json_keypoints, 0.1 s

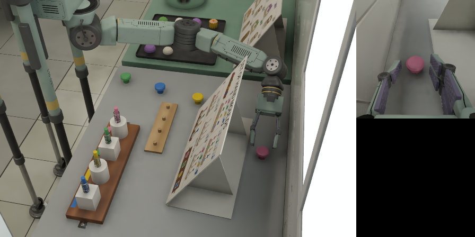R 890 -256 48, -3 -84 -54, -100 3 0, 56. Base. Camera 857 -1255 1081, -17 70 -69, 98 21 -2
{"arm": {"points": [893.6, -155.3, 113.5, 928.5, -257.1, 48.3, 852.3, -254.8, 48.3]}, "base": [0.0, 0.0, 0.000]}

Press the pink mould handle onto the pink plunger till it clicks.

{"arm": {"points": [893.2, -170.6, 102.7, 928.6, -272.4, 37.5, 852.4, -270.3, 37.4]}, "base": [-0.1, 0.0, 0.000]}
